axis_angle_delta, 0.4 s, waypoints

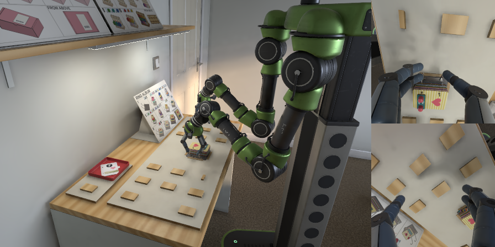R 371 -407 948, 0 0 -100, -64 77 0, 114, tips 0 -66 146, 12 65 147, -12 65 147. L 420 -78 906, 0 0 -100, 96 -28 0, 37, tips 0 28 145, 12 -27 146, -12 -26 146. Base. Camera 404 986 1515, 5 -91 -40, -100 -6 1

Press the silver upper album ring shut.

right position: 0.0 0.0 0.0; gripper: 11.4; thumb: 0.0 -0.1 0.0; index: 0.0 0.1 0.0; middle: 0.0 0.1 0.0
left position: 0.2 0.9 -2.3; rotation: 0.99 -0.14 0.04 0.2; gripper: 3.3; thumb: 0.0 -0.2 0.0; index: 0.0 0.3 0.0; middle: 0.0 0.2 0.0
base: 0.0 0.0 0.0
